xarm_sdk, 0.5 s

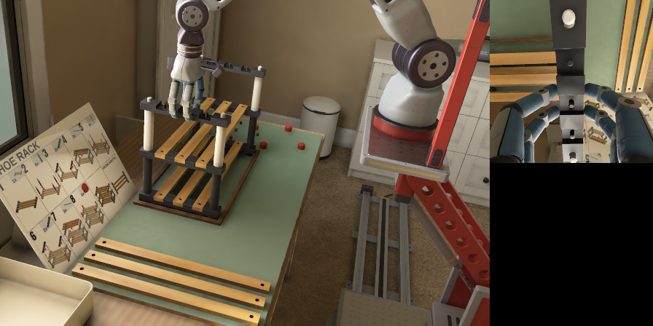R 726 214 320, 1 -1 -100, 1 100 -1, 34, tips 19 -25 146, 18 25 146, -18 25 146, -18 -25 146. Base. Camera 331 1356 855, 17 -86 -49, -96 -25 11
arm.set_servo_cartesian([726.1, 214.3, 319.6, -179.5, 0.3, 179.4])
arm.set_gripper_position(232)
arm.move_thumb(18.5, -25.2, 146.1)
arm.move_index(18.4, 25.2, 146.2)
arm.move_middle(-18.4, 25.3, 146.3)
arm.move_ring(-18.4, -25.0, 146.4)
base.move(0.0, 0.0, 0.0)

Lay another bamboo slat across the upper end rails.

arm.set_servo_cartesian([725.5, 216.3, 348.9, -179.5, 0.4, 179.4])
arm.set_gripper_position(303)
arm.move_thumb(18.5, -30.6, 146.2)
arm.move_index(18.4, 30.5, 146.2)
arm.move_middle(-18.4, 30.6, 146.4)
arm.move_ring(-18.4, -31.2, 146.5)
base.move(0.0, -0.2, 0.0)
